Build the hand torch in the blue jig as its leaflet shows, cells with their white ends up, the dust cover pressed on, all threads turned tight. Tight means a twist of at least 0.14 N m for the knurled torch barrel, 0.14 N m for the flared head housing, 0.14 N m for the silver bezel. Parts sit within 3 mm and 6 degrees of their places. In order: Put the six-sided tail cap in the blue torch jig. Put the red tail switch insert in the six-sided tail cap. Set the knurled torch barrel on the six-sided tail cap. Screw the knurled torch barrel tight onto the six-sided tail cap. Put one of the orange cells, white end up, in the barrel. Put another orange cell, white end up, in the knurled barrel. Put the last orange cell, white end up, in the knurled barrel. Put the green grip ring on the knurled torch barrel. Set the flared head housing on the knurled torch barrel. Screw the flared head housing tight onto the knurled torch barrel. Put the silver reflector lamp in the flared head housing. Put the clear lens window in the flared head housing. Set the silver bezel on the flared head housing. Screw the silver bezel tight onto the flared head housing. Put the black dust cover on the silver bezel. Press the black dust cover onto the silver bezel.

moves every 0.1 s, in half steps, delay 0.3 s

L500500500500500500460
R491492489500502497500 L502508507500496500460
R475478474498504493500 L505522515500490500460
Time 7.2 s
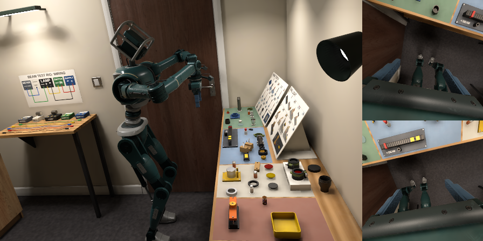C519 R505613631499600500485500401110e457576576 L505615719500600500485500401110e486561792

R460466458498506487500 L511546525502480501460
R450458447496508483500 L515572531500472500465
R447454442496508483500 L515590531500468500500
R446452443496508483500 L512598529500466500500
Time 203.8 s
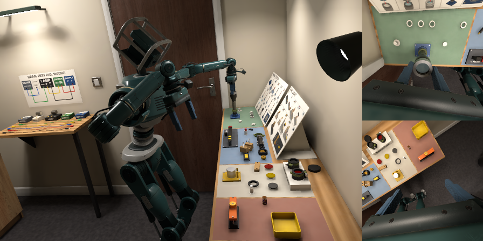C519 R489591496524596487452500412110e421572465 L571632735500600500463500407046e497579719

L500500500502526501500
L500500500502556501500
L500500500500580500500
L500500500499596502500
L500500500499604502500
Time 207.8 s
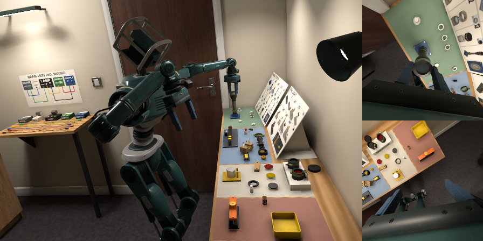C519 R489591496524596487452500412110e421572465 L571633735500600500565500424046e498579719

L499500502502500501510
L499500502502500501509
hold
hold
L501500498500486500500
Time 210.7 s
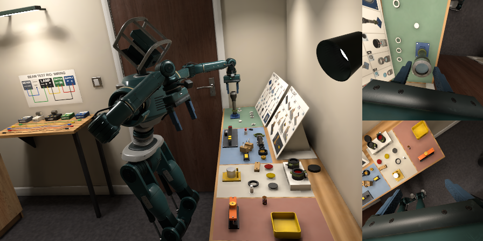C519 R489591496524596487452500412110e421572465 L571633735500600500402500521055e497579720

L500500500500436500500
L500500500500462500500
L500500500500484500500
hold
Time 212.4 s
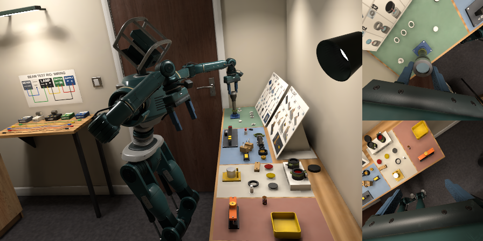C519 R489591496524596487452500412110e421572465 L571633735500600500407500463045e497579720

L498500499499610502500
L498500499499610502500
L498500499500610500500
L500500500500610500500
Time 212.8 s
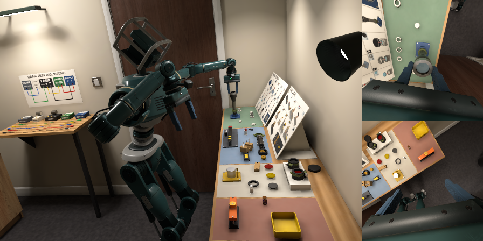C519 R489591496524596487452500412110e421572465 L571633735500600500408500539045e497579719

L500500500499608502500
L500500500500608503500
L498500499500610500500
L497500500500610500500
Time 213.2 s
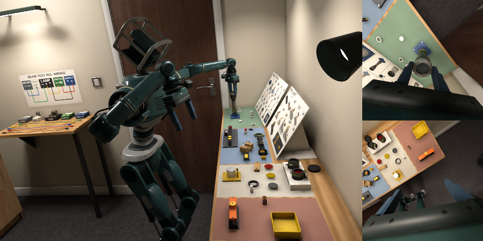C519 R489591496524596487452500412110e421572465 L571633735500600500466500594045e497579720

L499500502499610502500
L500500500499610502500
L498500499499608502500
L498500499499608502500
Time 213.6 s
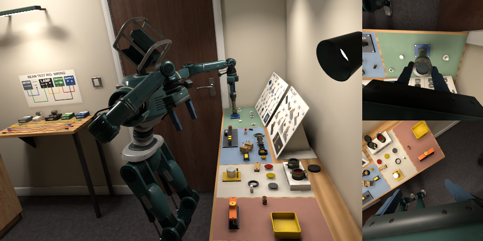C519 R489591496524596487452500412110e421572465 L571633735501600500546500589045e497579720

L498500499500610503500
L498500499500610503500
L497500500500610503500
L497500500499608504500
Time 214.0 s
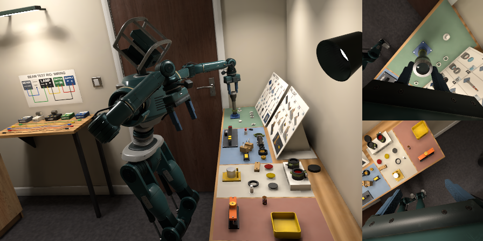C519 R489591496524596487452500412110e421572465 L571633735501600500596499527045e497579720

L497500500499598504500
L497500500500578503500
L497500500500552503500
hold
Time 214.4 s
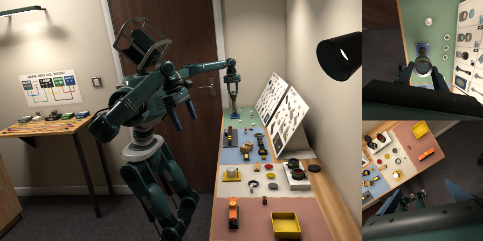C519 R489591496524596487452500412110e421572465 L571633735501600500585499448045e497579720

L499500502502506501500
hold
hold
L499500502502498501510
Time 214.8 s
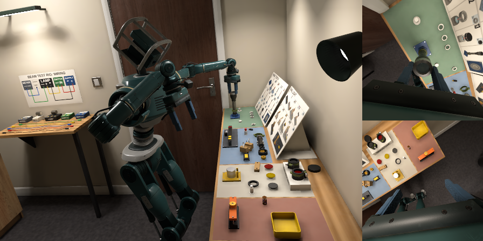C519 R489591496524596487452500412110e421572465 L571633735500600499565499424045e497579719

hold
hold
L501500498
L501500498500486500500
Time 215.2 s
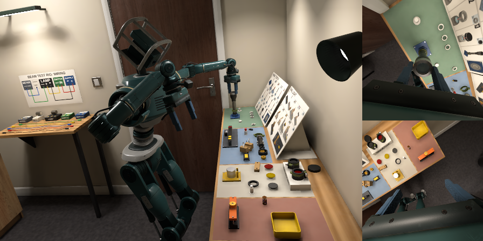C519 R489591496524596487452500412110e421572465 L571633735500600499565499424051e497579720

L501500498500460500500
L500500500500434500500
L500500500500414500500
L500500500500402500500
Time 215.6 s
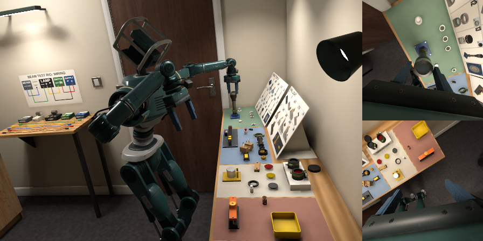C519 R489591496524596487452500412110e421572465 L571633735500600500571500430055e497579719

L500500500500400500500
L500500500502400501500
L500500500502400501500
L500500500501398498500
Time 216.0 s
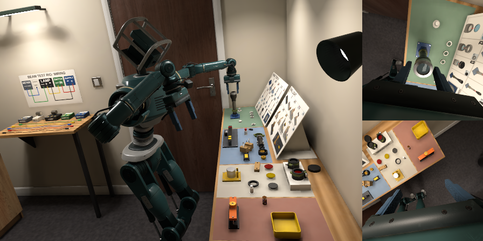C519 R489591496524596487452500412110e421572465 L571633735500600499599500488055e497579719

L500500500501398498500
L500500500500400500500
L500500500500400500500
L500500500501400498500
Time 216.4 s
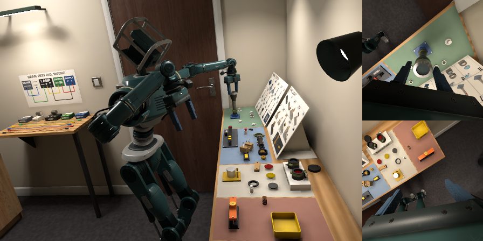C519 R489591496524596487452500412110e421572465 L571633735500600500580500560055e498580719

L500500500501398498500
L500500500500398500500
L500500500500400500500
L500500500500400500500
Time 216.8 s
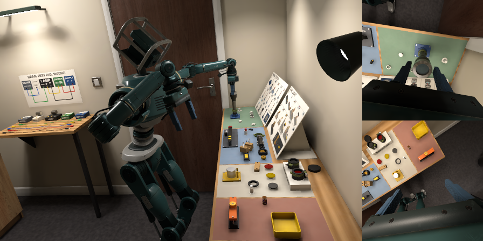C519 R489591496524596487452500412110e421572465 L571633735500600500517500599055e497580719

L500498500501400498500
L500500500500398500500
L500500500500398500500
L500500500500400500500
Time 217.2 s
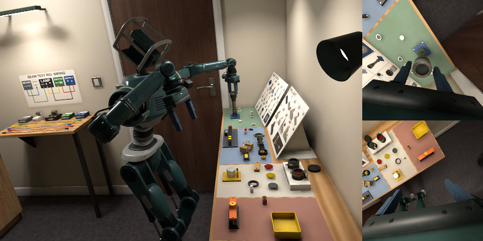C519 R489591496524596487452500412110e421572465 L571633735500600500444500583055e497580719

L500500500500400500500
L500500500500400500500
L500500500502400501500
L500500500502412501500
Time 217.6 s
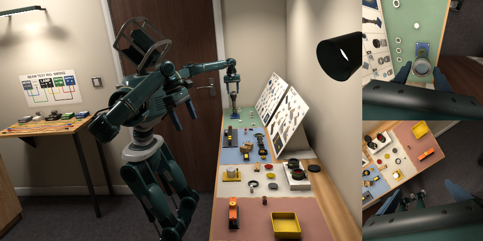C519 R489591496524596487452500412110e421572465 L571633735500600500402500521055e497580719

L500500500500436500500
L500500500500462500500
L500500500500484500500
hold
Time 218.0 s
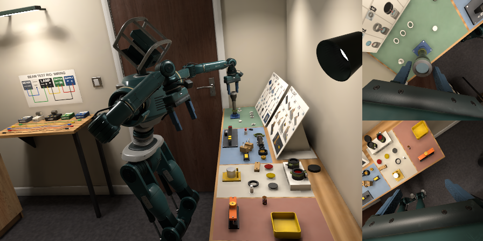C519 R489591496524596487452500412110e421572465 L571633735500600500411499454055e498580719

hold
L499500502500500500484
hold
hold
hold
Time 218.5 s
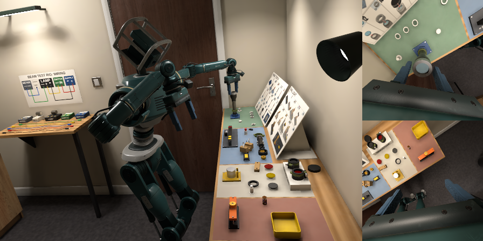C519 R489591496524596487452500412110e421572465 L571633735500600500417499444055e498580719

hold
L500500500500502500493
L500500500500516500504
L500500500500540500500
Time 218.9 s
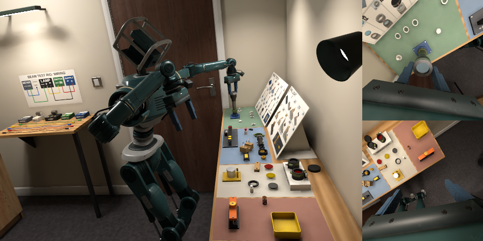C519 R489591496524596487452500412110e421572465 L571633735500600500417500444046e498580719

L498500499500568500500
L498500499500592500500
L500500500500604500500
L500502500499608502500
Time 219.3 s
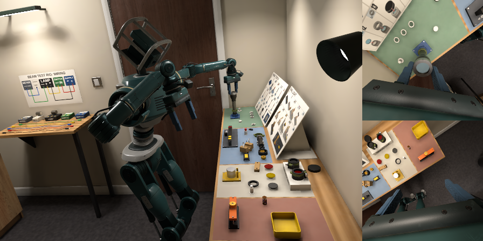C519 R489591496524596487452500412110e421572465 L571633735500600500407500463046e498580719

L500502500499610502500
L498500499499610502500
L500500500500610500500
L500502500500610500500
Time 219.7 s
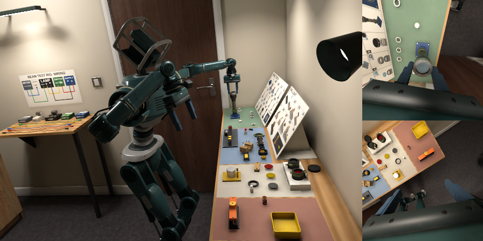C519 R489591496524596487452500412110e421572465 L571633735500600500408500539046e497579719

L500502500500608500500
L500502500500608500500
L500502500499610502500
L500502500499610502500
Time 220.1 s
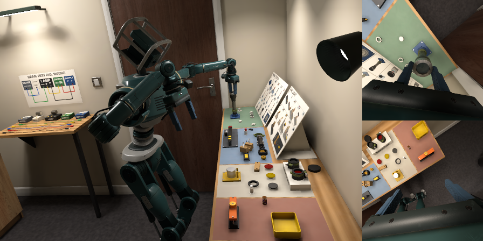C519 R489591496524596487452500412110e421572465 L571633735500600500466500594046e497579719

L498502499499610502500
L498500499499610502500
L498500499499608502500
L498500499497608503500
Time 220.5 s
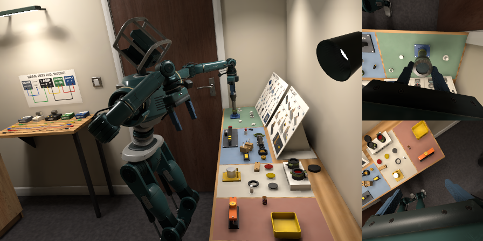C519 R489591496524596487452500412110e421572465 L571634735500600500546500589046e497580719

L498500499497610503500
L498502499499610502500
L499502502500608503500
L499500502500608503500
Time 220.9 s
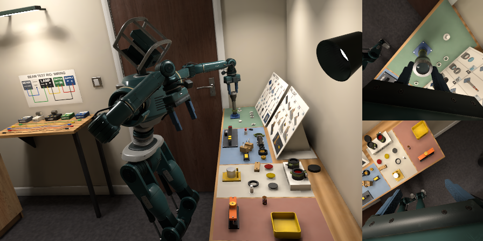C519 R489591496524596487452500413110e421572465 L571634735500600500596500527046e497579720

L499500502500598503500
L497500500500580500500
L497500500500552500500
L500500500502522501500
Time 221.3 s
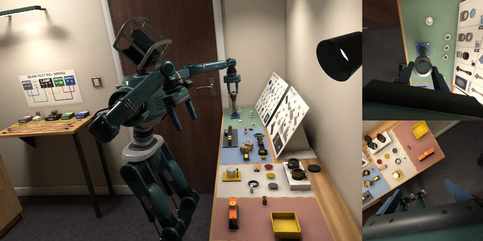C519 R489591496524596487452500412110e421572465 L571634735500600499586500448046e497580719

hold
hold
L499500502500500500500
hold
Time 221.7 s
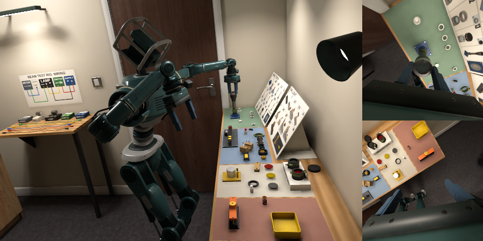C519 R489591496524596487452500412110e421572465 L571634735500600500565500424046e497579719

hold
hold
L500500500502500501510
L500500500502500501509
L500500500
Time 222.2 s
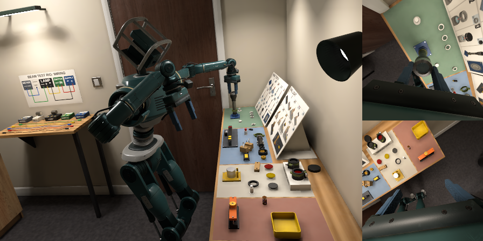C519 R489591496524596487452500412110e421572465 L571634735500600499565499424046e497579719

hold
L500500500500486500500
L500500500500460500500
L500500500500432500500
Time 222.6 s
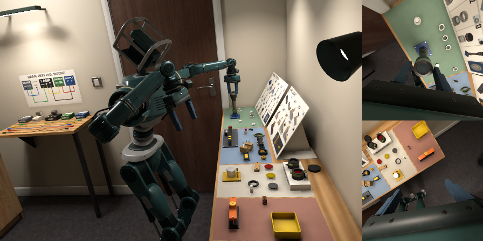C519 R489591496524596487452500412110e421572465 L571634735500600500565500424055e497580719

L500500500500410500500
L500500500501400498500
L500500500501396498500
L500500500500396500500
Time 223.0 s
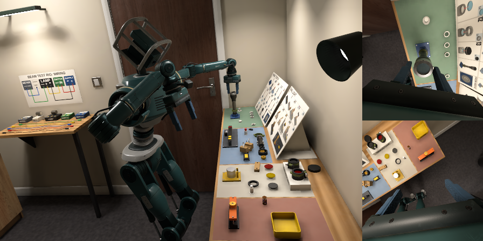C519 R489591496524596487452500412110e421572465 L571634735499600500589500453055e498580719

L500500500500394500500
L500502500500394500500
L500500500501396498500
L500500500501396498500
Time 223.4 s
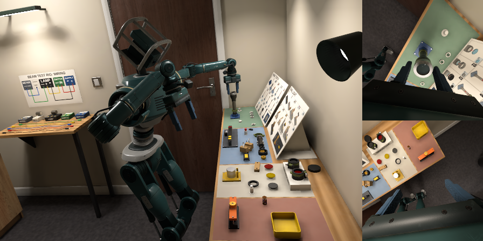C519 R489591496524596487452500412110e421572465 L571634735500600500596501529055e498580719

L500500500500394500500
L500500500500394500500
L500500500500396500500
L500500500501396498500
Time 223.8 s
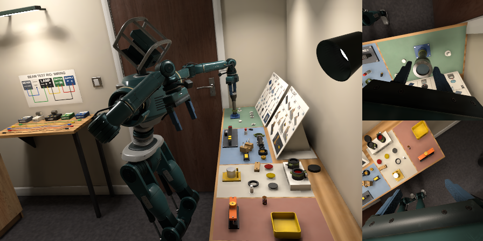C519 R489591496524596487452500412110e421572465 L571634735500600500546500589055e497580719

L500500500501394498500
L500500500500394500500
L500500500500396500500
L500500500500396500500
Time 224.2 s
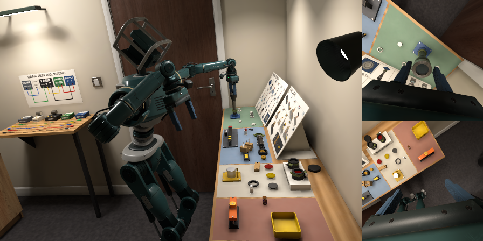C519 R489591496524596487452500412110e421572465 L571634735500600500469500595055e497580719

L500500500500396500500
L500500500500394500500
L500500500502394501500
L500500500502396501500
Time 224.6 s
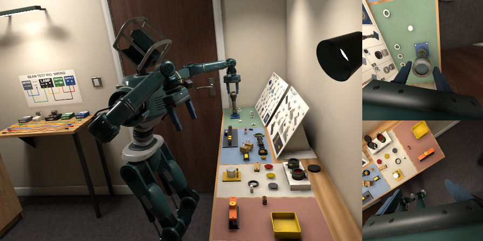C519 R489591496524596487452500412110e421572465 L571634735500600500411500545055e497579719

L500500500500396500500
L500500500500410500500
L500500500500434500500
L500500500500462500500
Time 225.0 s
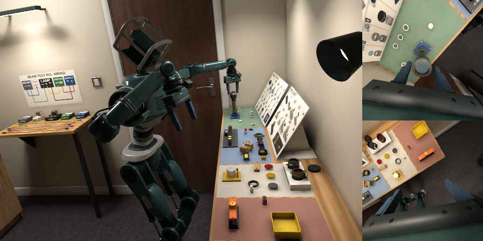C519 R489591496524596487452500412110e421572465 L571634735499600500405499468055e498580719

L500500500500484500500
hold
hold
L500500500500502500485
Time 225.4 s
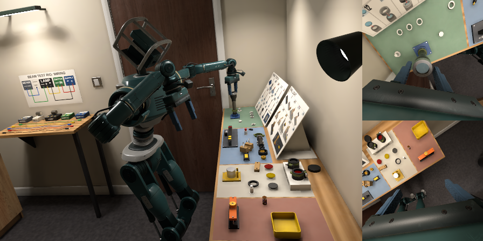C519 R489591496524596487452500412110e421572465 L571634735500600500427499431055e498580719

hold
hold
hold
hold
L500500500500500500493
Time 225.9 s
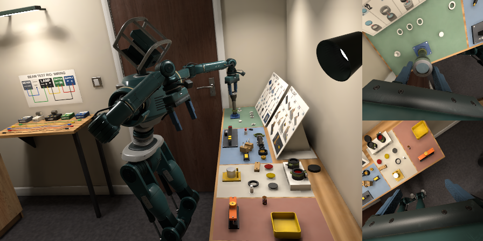C519 R489591496524596487452500412110e421572465 L571634735500600500427499431046e498580719

L500500500500514500504
L500500500500540500500
L500500500500566500500
L498500499500588500500
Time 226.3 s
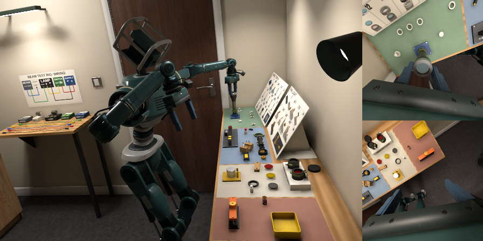C519 R489591496524596487452500412110e421572465 L571634735500600499427499432045e498580719

L498500499500598500500
L500500500500600500500
L500500500499602502500
L500500500499602502500
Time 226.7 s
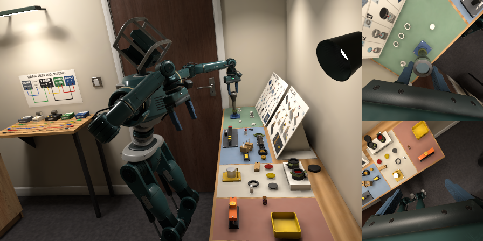C519 R489591496524596487452500412110e421572465 L571634735500600500402500480045e497580719

L498500499499602502500
L498500499499602502500
L498500499500602500500
L500500500500602500500
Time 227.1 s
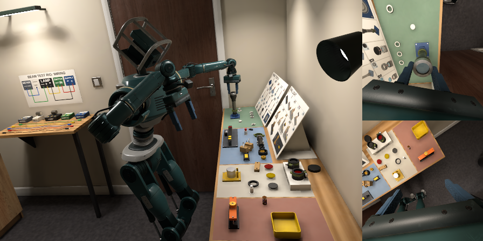C519 R489591496524596487452500412110e421572465 L571634735500600500415500553045e497580719

L500500500499602502500
L500500500499602502500
L500500500499602502500
L498500499499602502500
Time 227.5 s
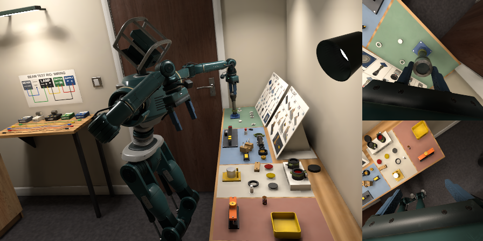C519 R489591496524596487452500412110e421572465 L571634735500600500477500597045e497579720

L498500499499600502500
L497500500499602502500
L497500500499602502500
L497500500499602502500
